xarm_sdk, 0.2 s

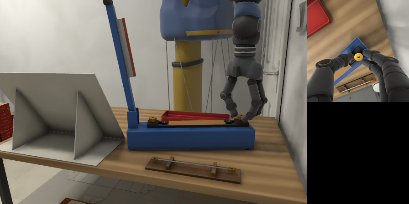R 495 -857 110, 0 0 -100, 96 -27 0, 25, tips 0 -25 177, 15 23 178, -15 23 178. Base. Camera 694 -1597 356, -57 78 -27, 81 58 -4
arm.set_servo_cartesian([495.1, -856.9, 110.1, -179.9, 0.1, 74.6])
arm.set_gripper_position(142)
arm.move_thumb(0.0, -24.6, 176.5)
arm.move_index(15.2, 23.2, 178.3)
arm.move_middle(-15.2, 23.4, 177.7)
base.move(0.0, 0.0, 0.0)

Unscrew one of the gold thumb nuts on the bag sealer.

arm.set_servo_cartesian([495.6, -855.8, 109.5, -179.8, 0.1, 53.8])
arm.set_gripper_position(87)
arm.move_thumb(0.0, -20.2, 176.5)
arm.move_index(15.2, 17.8, 178.3)
arm.move_middle(-15.2, 19.9, 178.6)
